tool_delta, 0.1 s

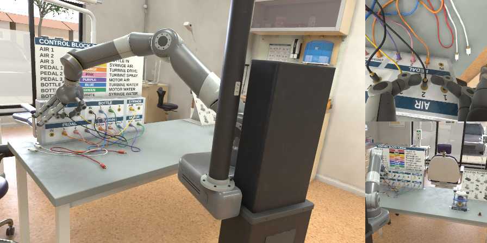R -497 307 1149, -26 91 33, -68 7 -73, 18, tips 0 -22 158, 30 125 157, 0 20 160, -30 122 160. Base. Camera 1283, 2 24 97, 100 -10 0

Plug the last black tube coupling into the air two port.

R499500504500500500500t500499500i500500501m500500500r500504496 B500500500
